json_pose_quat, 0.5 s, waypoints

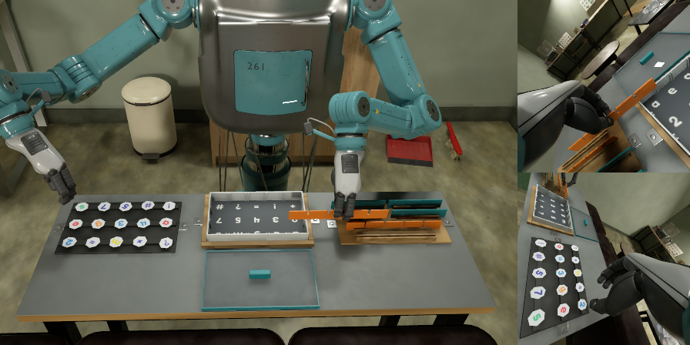R 520 -452 138, 0 0 -100, 71 71 0, 33, tips 15 23 125, 24 70 125, 7 70 125. L 525 129 73, 2 0 -100, -100 0 -2, 0, tips 16 -41 124, 22 -54 124, 5 -54 126. Base. Camera 1209 -75 784, -75 3 -66, 3 100 1
{"right": {"position": [0.520, -0.452, 0.138], "rotation": [0.000, 0.384, 0.923, -0.002], "gripper": 0.033, "thumb": [0.015, 0.023, 0.125], "index": [0.024, 0.070, 0.125], "middle": [0.007, 0.070, 0.125]}, "left": {"position": [0.525, 0.129, 0.073], "rotation": [0.009, -0.706, 0.709, -0.008], "gripper": 0.000, "thumb": [0.016, -0.041, 0.124], "index": [0.022, -0.054, 0.124], "middle": [0.005, -0.054, 0.126]}, "base": [0.000, 0.000, 0.000]}

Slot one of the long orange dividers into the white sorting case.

{"right": {"rotation": [0.000, 0.384, 0.923, -0.001], "thumb": [0.015, 0.023, 0.124]}, "left": {"position": [0.506, -0.016, 0.068], "rotation": [0.017, -0.706, 0.708, -0.019], "thumb": [0.017, -0.053, 0.119], "index": [0.021, -0.046, 0.121], "middle": [0.005, -0.049, 0.123]}}
